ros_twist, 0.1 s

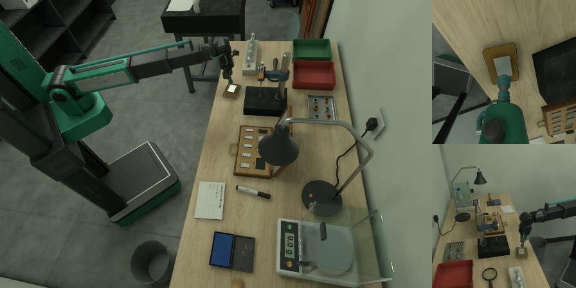R 722 -369 68, 11 -6 -99, 60 -79 11, 40. Camera 201 -1124 867, 25 51 -82, 81 -57 -10

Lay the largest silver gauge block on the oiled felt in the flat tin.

twist: {linear: {x: -0.023, y: 0.010, z: 0.104}, angular: {x: -0.32, y: -0.61, z: 0.00}}
gripper: {position: 0.040}
